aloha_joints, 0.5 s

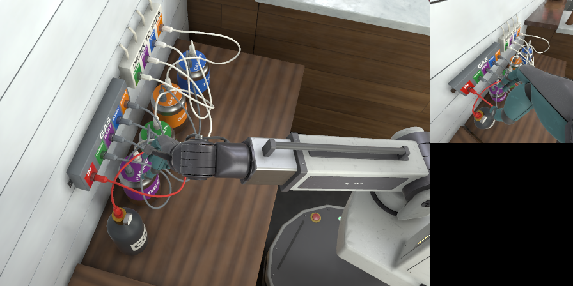R joints -39 108 75 -30 -82 113, 606 338 1204, 41 47 -78, 48 -84 -25, 45, tips 15 18 122, 24 78 123, 7 78 123, -8 32 78, -19 32 71. Torso joints 709. Base. Camera 221 660 2155, 26 -42 -87, -85 -52 0
[-0.682, 1.884, 0.075, -0.521, -1.432, 1.974, 0.49, 0.015, 0.018, 0.122, 0.024, 0.078, 0.123, 0.007, 0.078, 0.123, -0.008, 0.032, 0.078, -0.019, 0.032, 0.071, 0.709, 0.000, 0.000, 0.000]

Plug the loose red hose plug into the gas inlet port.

[-0.698, 1.940, 0.037, -0.518, -1.393, 1.975, 0.49, 0.015, 0.017, 0.122, 0.024, 0.078, 0.123, 0.007, 0.079, 0.123, -0.008, 0.031, 0.077, -0.018, 0.032, 0.071, 0.709, 0.000, 0.000, 0.000]
